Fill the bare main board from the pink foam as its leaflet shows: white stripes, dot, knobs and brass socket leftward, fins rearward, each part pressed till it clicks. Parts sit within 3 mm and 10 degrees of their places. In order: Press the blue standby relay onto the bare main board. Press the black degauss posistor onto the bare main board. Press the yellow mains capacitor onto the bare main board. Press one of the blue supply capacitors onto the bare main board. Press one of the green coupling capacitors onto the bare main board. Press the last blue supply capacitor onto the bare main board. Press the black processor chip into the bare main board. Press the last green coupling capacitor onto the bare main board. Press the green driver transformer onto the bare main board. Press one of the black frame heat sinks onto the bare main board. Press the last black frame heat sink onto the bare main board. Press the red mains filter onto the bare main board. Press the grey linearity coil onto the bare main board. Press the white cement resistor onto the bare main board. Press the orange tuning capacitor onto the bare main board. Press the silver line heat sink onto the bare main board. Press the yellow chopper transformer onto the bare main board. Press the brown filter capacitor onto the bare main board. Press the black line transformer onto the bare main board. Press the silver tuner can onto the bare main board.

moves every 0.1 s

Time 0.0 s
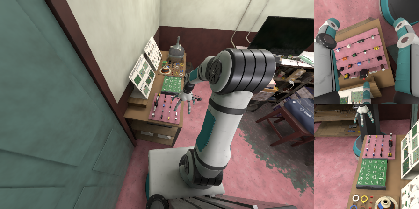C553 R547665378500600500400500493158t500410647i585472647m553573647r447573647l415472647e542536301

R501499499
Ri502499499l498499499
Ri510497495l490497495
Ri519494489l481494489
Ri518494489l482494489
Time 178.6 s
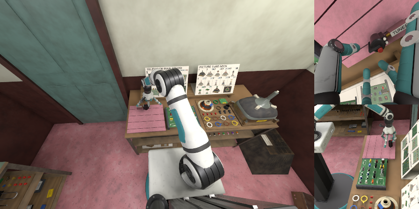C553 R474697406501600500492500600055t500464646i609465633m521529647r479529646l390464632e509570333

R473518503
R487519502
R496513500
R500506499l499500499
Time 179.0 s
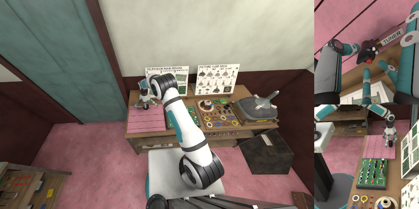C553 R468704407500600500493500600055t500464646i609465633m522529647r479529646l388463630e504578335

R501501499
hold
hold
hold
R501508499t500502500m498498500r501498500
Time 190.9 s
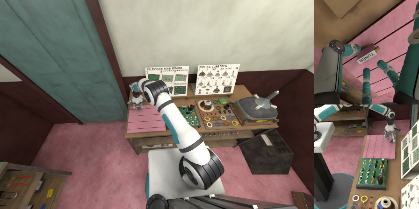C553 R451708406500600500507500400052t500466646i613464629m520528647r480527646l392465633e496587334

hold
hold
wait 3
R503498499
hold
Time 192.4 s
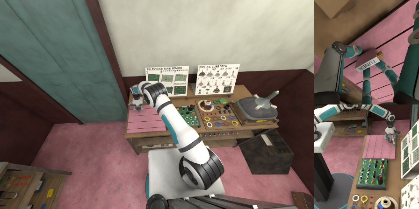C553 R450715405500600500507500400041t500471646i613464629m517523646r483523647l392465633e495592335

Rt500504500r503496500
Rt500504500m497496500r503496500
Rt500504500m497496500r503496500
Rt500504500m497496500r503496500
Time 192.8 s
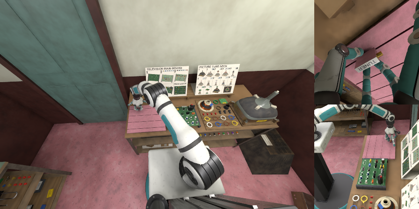C553 R450715405500600500507500400030t500476646i613464629m514519647r487518647l392465633e495592335

Rt500504500m497496500r503496500
Rt500504501m497496500r503496500
Rt500504501m497496500r503496500
Rt500504500m497496500r503496500
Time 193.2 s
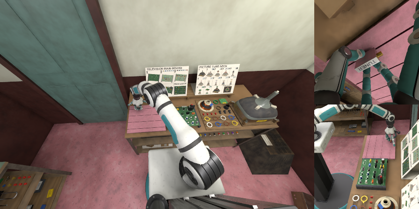C553 R450715405500600500507500400020t500481647i613464629m510514647r490514647l392465633e495592335

Rt500506500m497496500r503495500
Rt500506500m497496500r503495500
Rt500501500m497495500r501499500
Rt500507495i499500501m495493495r505493495l497499497
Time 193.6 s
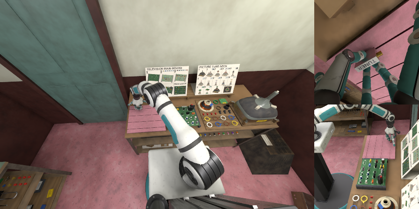C553 R450715405500600500507500400013t500485648i613464629m508512648r492512648l392465633e495592336

Rt500517489i496501504m491487490r510486489l499500499
R501499500t500525482i494502505m487482484r514481484l502501502
R502497499500501500500i494502505r512482486l504501504
R504494498500503500500t500525483i494502505r512482486l505501504
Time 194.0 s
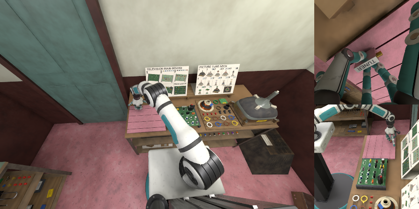C553 R451715405500600500507500400009t500486646i607465634m506510646r494510646l394466636e495592335

R509488495500509500500t500524484i494502505l505501503
R518479490500519500500i494502504m489482486l505501503
R527472484500529500500i494502504
R534471480500536500500i494502504r511481486l506502503
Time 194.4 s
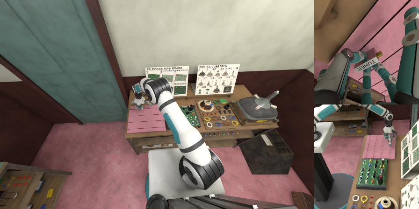C553 R457708402500600500481500402009t500486646i600467639m506510646r494510646l401467640e499581333

R538475478500539500500i493502504l506502504
R539483478500541500500i493502504l506502504
R539491478499541500500i494502503l505502503
R539497478499541500500i495502503l502501501
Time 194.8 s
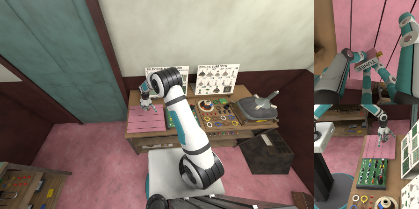C553 R471701394499600500435500424009t500486646i594469643m506510646r494510646l406469643e507566328

R539499478499542499500
R539499478500542499500i497501501m490482486l501500500
R539498478500541500500
R539498478500541500500
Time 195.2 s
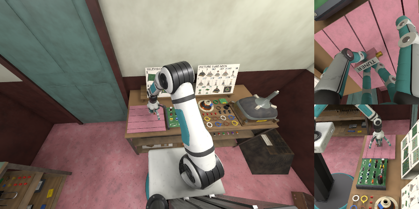C553 R489700384499600500401499483009t500486646i589471645m506510646r494510646l409470644e514558325

R539499478499541500500r510481486l502501501
R539499478499541500500
R539499478500542499500
R539499477500542499500
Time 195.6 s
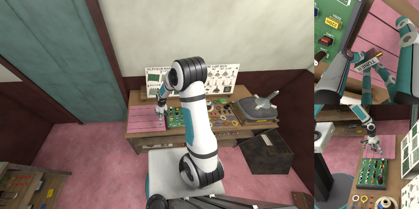C553 R506700374500600500410499543009t500486646i589471645m506510646r494510646l411471645e522552321

R539499478500541500500
R539499478500541500500
R539501478499541500500
R538505478499540500500
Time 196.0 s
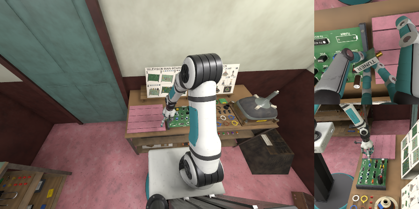C553 R520700366500600500445499583009t500486646i589471645m506510646r494510646l411471645e530547319

R534510481500535499500
R525514486500527499500
R516514490500518500500
R508509495500509500500m491481486r509480486
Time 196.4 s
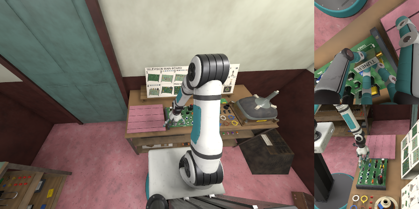C553 R533706359500600500491500600009t500486646i589471645m506510646r494510646l411471645e536549321

R503504498
R501501499
hold
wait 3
R500500499
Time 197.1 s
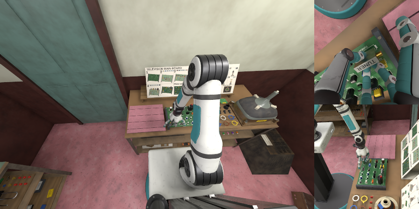C553 R533707359500600500493500600009t500486646i589471645m506509646r493509646l411471645e536550322

hold
hold
hold
R501500499
R501502499500499500500
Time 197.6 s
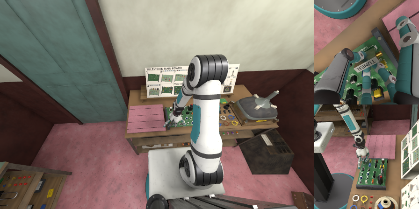C553 R533708359500600500493500600009t500486646i589471645m506509646r493509646l411471645e536550322

R501503499
R501504499t500524483m492481486r508480486
R501505499
R501506499
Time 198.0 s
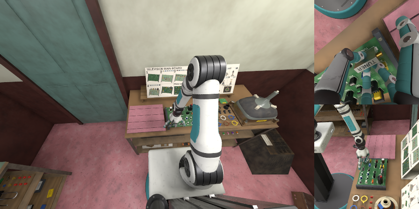C553 R533710359500600500492500600008t500486646i589471645m506510646r493509646l411471645e536551324

R500507499
R500509499
hold
R501507498t500524484m488483486r513483486
R501502498
